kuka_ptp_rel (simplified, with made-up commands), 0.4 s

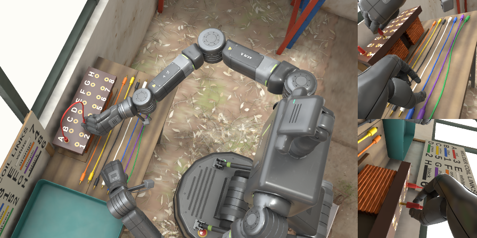R joints 80 20 -92 82 7 -24 8, 660 53 160, 89 3 -45, 4 99 14, 2, tips 15 35 125, 16 58 126, 7 45 63, -10 42 56, -22 41 51. L joints 32 35 -24 101 66 -70 -13, 493 152 63, -4 -25 -97, -71 69 -14, 9, tips 15 -31 125, 15 -64 126, 6 -44 74, -10 -40 66, -21 -39 59. Torso joints 257. Base. Camera 341 439 1509, 1 -35 -94, -94 -32 10

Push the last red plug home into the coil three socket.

R: PTP_REL {A1 -0.36, A2 -0.21, A3 0.13, A4 -0.50, A5 -0.30, A6 0.29, A7 -0.01}
R: GRIP(0.0)
L: PTP_REL {A1 0.03, A2 -0.02, A3 -0.01, A4 -0.06, A5 0.01, A6 0.00, A7 -0.03}
L: GRIP(8.6)
